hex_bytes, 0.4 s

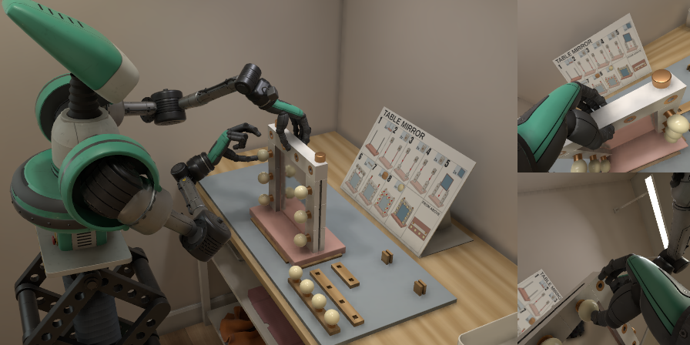R -29 769 1531, 99 15 8, 11 -93 36, 53, tips 10 10 124, 24 78 126, 6 78 125, -10 40 66, -22 39 59. L 78 725 1436, 9 98 -17, -91 0 -42, 31, tips 16 -29 123, 21 -75 126, 3 -75 127, -13 -76 122, -27 -75 109. Base. Camera 1026, -1 49 87, 100 2 0

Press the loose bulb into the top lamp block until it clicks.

8228408538008008008DE83084A7F780080080080080080080080080080D8008097FC8367FC800800800D787FA7CB7E57FA8527E08058487E78008008007FB7E4800800800800
